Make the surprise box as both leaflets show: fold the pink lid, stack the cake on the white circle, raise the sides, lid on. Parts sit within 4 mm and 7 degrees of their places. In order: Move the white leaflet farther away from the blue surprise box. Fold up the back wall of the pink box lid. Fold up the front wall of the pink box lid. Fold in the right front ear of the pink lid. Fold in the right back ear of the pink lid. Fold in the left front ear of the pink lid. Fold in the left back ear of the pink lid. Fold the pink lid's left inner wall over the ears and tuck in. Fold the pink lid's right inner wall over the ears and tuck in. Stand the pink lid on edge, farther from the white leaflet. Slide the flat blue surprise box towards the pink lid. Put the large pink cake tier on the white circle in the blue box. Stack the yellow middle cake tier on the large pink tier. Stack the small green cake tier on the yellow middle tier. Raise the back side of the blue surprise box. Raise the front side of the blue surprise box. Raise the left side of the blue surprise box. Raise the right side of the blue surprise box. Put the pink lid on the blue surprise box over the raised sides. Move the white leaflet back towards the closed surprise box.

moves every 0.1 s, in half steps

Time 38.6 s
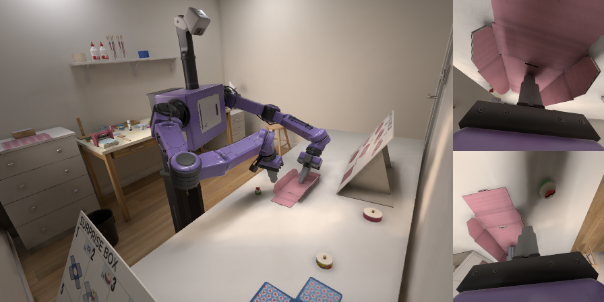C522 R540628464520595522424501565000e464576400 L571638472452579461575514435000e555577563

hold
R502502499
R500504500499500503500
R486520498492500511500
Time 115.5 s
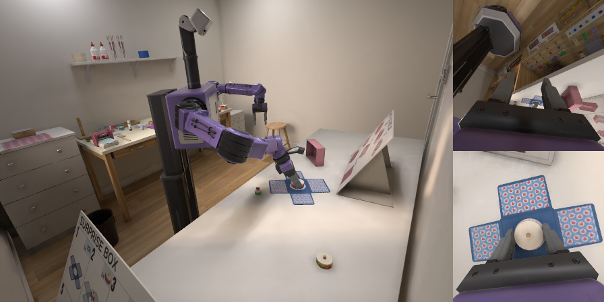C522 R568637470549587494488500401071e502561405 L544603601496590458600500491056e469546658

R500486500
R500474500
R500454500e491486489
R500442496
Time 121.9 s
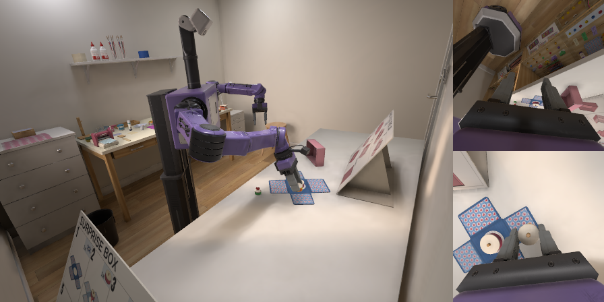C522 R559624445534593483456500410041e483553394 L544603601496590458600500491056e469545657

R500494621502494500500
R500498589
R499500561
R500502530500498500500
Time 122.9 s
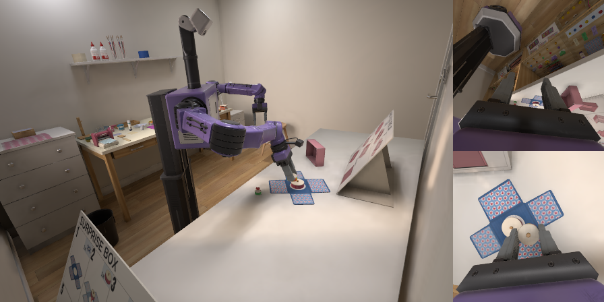C522 R559624461534593484458500409041e497553400 L544603601496590458600500491056e469545658

R518510520
R534518534e539514528
R541524543
R541526541
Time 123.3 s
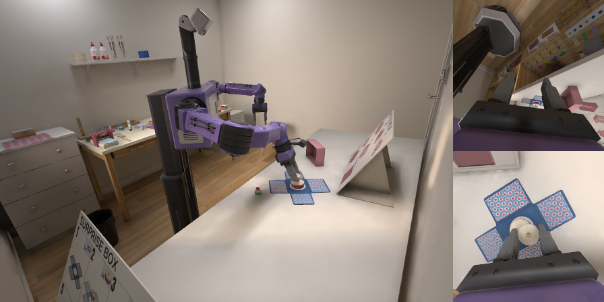C522 R565627466534593484458500409041e503555405 L544603601496590458600500491056e469545657

R532526532
R516524518
R507522507
R500518502
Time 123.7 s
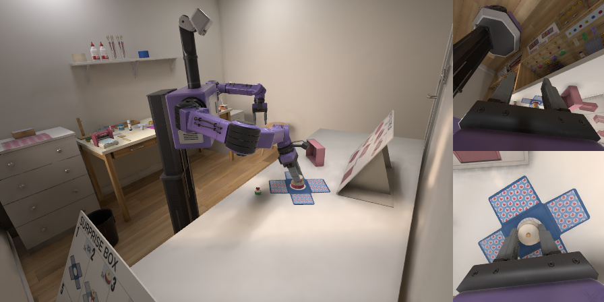C522 R568631469534593484458500409041e508557409 L544603601496590458600500491056e469545658

R500516500
hold
hold
hold
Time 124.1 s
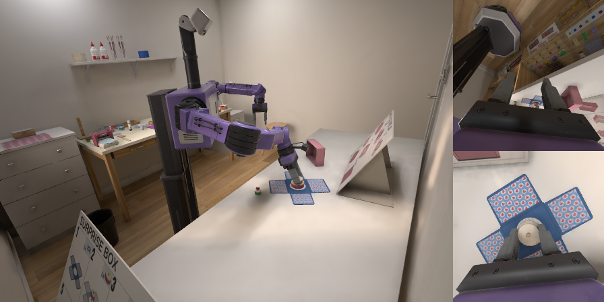C522 R568633470535593484458500409041e508557409 L544603601496590458600500491056e469545658

hold
R500500500500500502523
hold
hold
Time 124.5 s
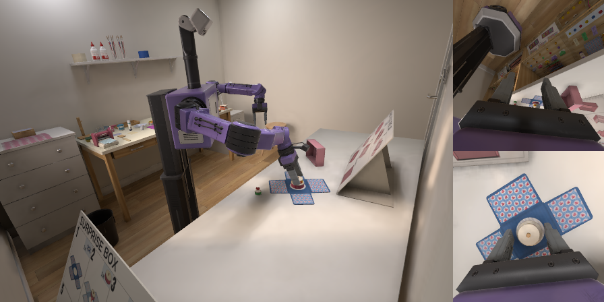C522 R568633470534593484458500409064e508557410 L544603601496590458600500491056e469545658

R500498500
R500492500
R500482500
R500464500
R500444500e493484491
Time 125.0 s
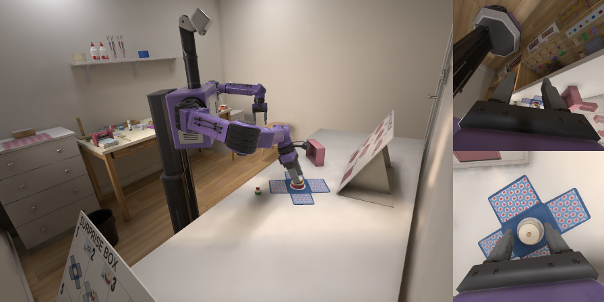C522 R568630470534593484458500409064e508556409 L544603601496590458600500491056e469545658

R500444500e493484491
R500462498e495488495
hold
R500496500500500500500
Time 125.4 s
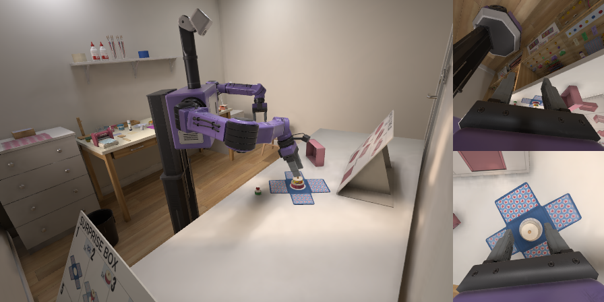C522 R568623469534593485458500409064e507554408 L544603601496590458600500491056e469545657

hold
hold
B500500496
B500500484
B500500466
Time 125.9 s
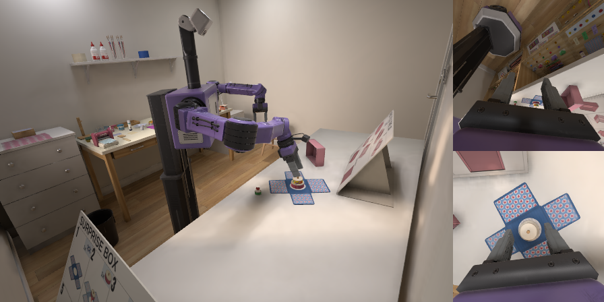C522 R568623469534593484457500409064e505554407 L544603601496590458600500490056e471545657

R499500496 B500500449
L501498496 B500500438
R499500494 L501498496 B500500432
B500500432
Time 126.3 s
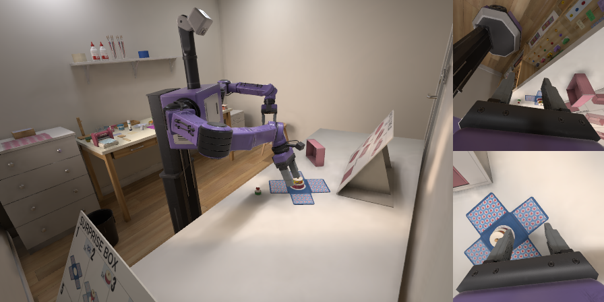C522 R556623448531593479442500418064e484554399 L556603582488590459596500473056e493545651

B500500437
B500500447
R501500502 B500500462
B500500480
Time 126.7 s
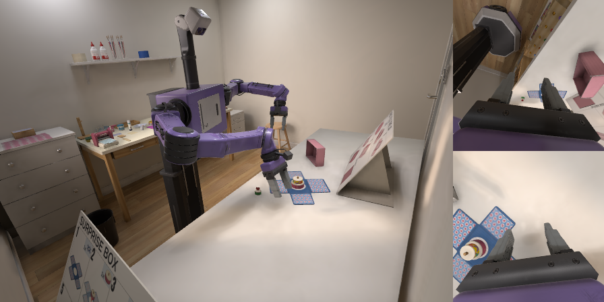C522 R542623431527593474430500429064e464554394 L564603564482591462591501458056e513545642

R502500504 L499502503
L498502505
hold
hold
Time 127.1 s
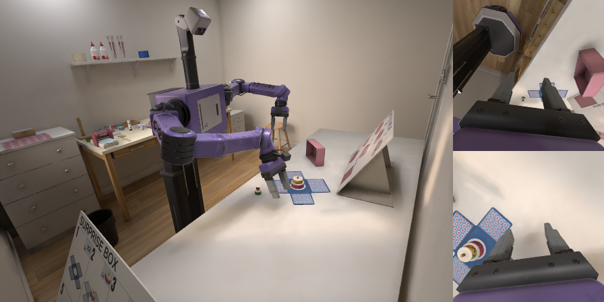C522 R541623431527593474429500429064e463554394 L564603563481590462590500457056e513545642

L499498498
R500500500
hold
hold
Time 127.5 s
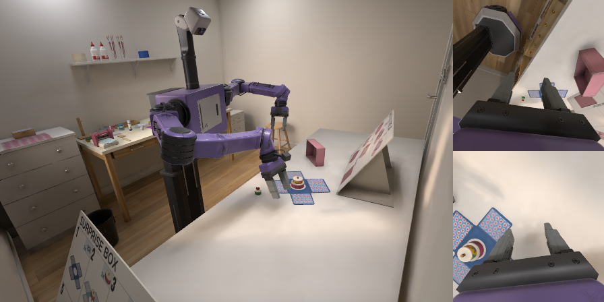C522 R541623431527593474429500429064e463554395 L564603563481590462590500457056e513545642

hold
hold
R495500507500508500500
R487502518500518500497
R477502534497534499500
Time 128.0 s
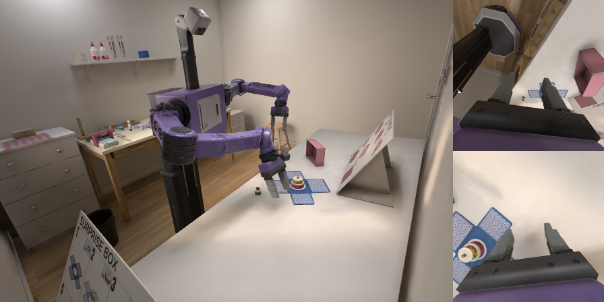C522 R541623432526593473427500432061e464553395 L564603563481590462590500457056e513545642

R468504548496546500500
R462504557496554500500e561492532
R458506559496558500496
R458506559495560498500
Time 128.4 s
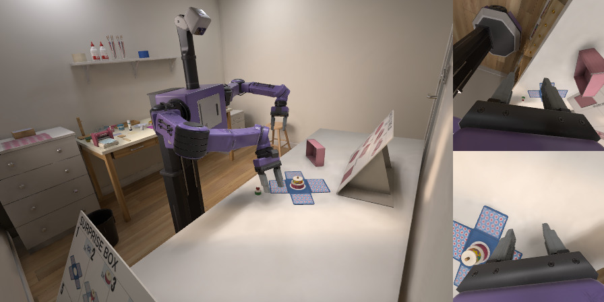C522 R535624441517592465410499456057e473552399 L564603563481590462590500457056e513545642

R458506559495560498500
R457506562496560500500e566476552
R457504562496560500500e563474553
R460504558496556500500e555476551
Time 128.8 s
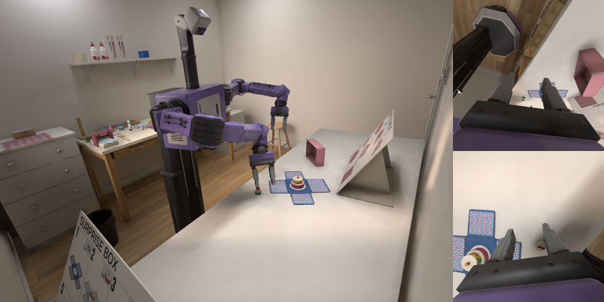C522 R528625451504591458400499490057e484547407 L564603563481590462590500457056e513545642

R464504549497550499500e542480544
R472504537498536501500e531486534
R481500525500524500500e517490520
R491500513500514500500e511494512
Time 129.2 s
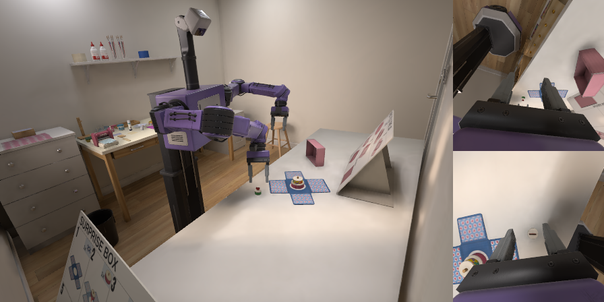C522 R523625459494590457401500514057e490544414 L564603563481590462590500457056e513545642

hold
hold
hold
hold
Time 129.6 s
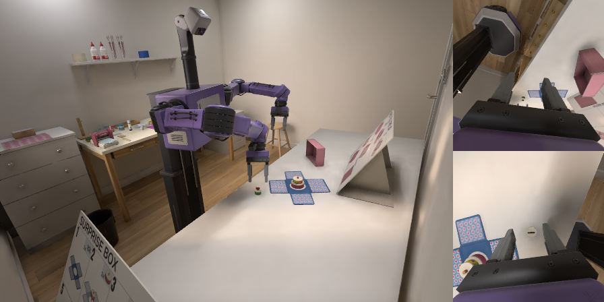C522 R522625460492590457402500518057e491544414 L564603563481590462590500457056e513545642

R498518501500500500493
R497536504500500500491
R496554504e507538505
R497560504e505544506
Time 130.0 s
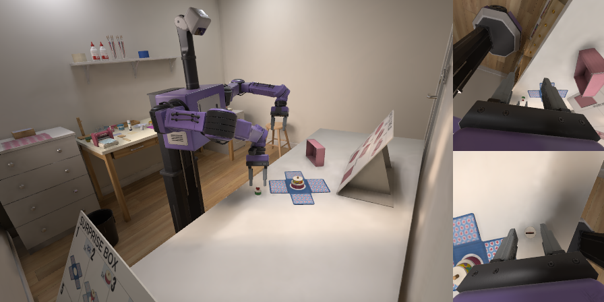C522 R522632460492590457402500518048e492547415 L564603563481590462590500457056e513545642

R497552504e505538506
R498536501e502526504 Le500498500
R498520501
hold
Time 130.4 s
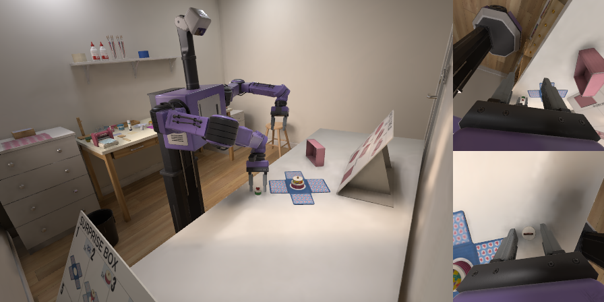C522 R522638460492590457402500518048e492552416 L564603563481590462590500457056e513545642

hold
R500500500500498500475
hold
hold
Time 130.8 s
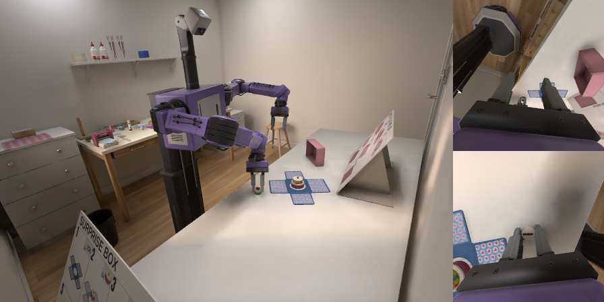C522 R522638460493590457401500517027e492553416 L564603563481590462590500457056e513545642

hold
R500500500500500500495
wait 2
R500484500
R502472499
R507470501500492500500
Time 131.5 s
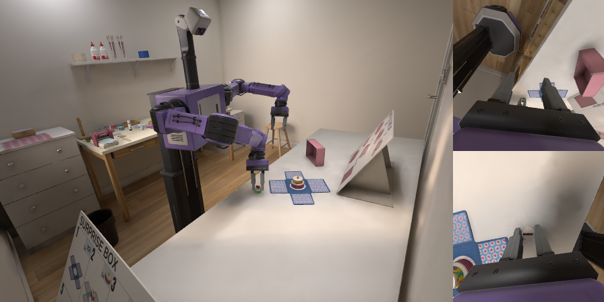C522 R522635460493590457401500516027e492551416 L564603563481590462590500457056e513545642

R514480502500482500500
R530484503500464500500e496508496
R542484503500450500500
R549484504500442500500
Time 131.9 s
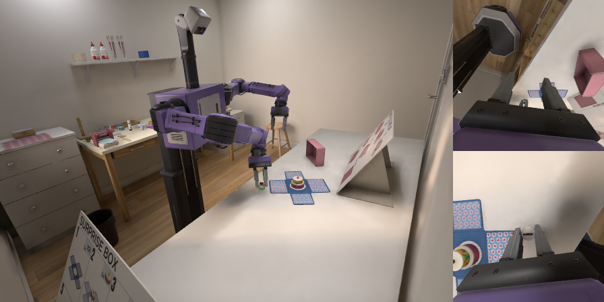C522 R527632461502590456400499495027e492551415 L564603563481590462590500457056e513544642

R552484505499438498500e490516489
R554482509499436498500e489514488
R554480509499436498500e485518483
R552480510500436500500
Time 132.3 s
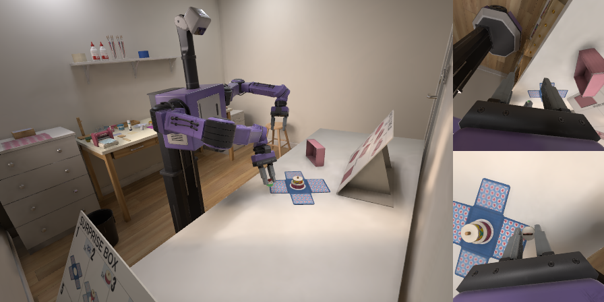C522 R536629462518590460409500458027e490553414 L564603563481590462590500457056e513545642

R550480510500436500500
R551480508500436500500e481510480
R552480510501436497500e478514480
R550482510502436499500e479514481
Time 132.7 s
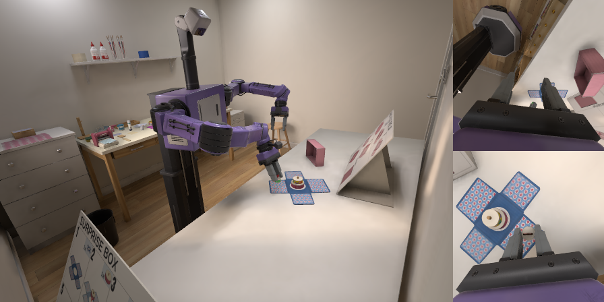C522 R544626463530590468428499431027e487555411 L564603563481590462590500457056e513545642

R550480510502436499500e480510483
R550480510499436498500e480510483
R550480510499434498500e481510485
R549482513501434497500
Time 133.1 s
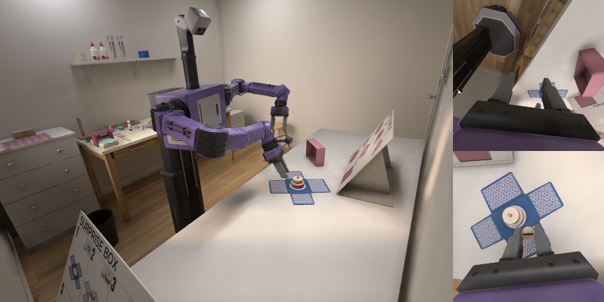C522 R554623466540590483463499407027e484557408 L564603563481590462590500457056e513545642

R547482512502436499500
R542482512502442499500
R537484511500448500500e493504495
R529488508500460500500
